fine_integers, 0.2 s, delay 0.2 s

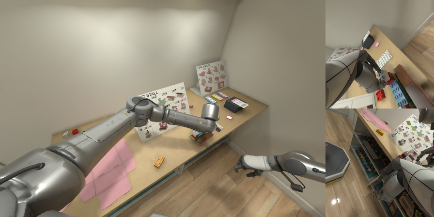R 434 -366 8, 0 -1 -100, 30 95 -1, 22, tips 14 24 134, 17 77 136, 7 47 80, -11 43 71. L 680 -197 81, 21 21 -96, -67 74 1, 14, tips 15 -29 134, 17 -70 135, 7 -49 68, -11 -47 60. Base. Head 9 40. Camera 139 10 643, 76 13 -64, 16 -99 0
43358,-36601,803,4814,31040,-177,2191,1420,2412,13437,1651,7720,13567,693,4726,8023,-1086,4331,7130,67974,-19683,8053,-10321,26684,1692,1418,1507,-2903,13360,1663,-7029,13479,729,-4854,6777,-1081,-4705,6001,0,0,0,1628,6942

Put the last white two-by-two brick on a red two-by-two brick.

43363,-36603,799,4814,31035,-197,2183,1431,2365,13421,1644,7755,13560,689,4738,8045,-1085,4329,7150,68165,-19585,7723,-10576,26562,1472,46,1788,-5652,12392,2129,-4319,12387,729,-4793,6801,-1079,-4641,6041,-3,-11,-3,1625,6942
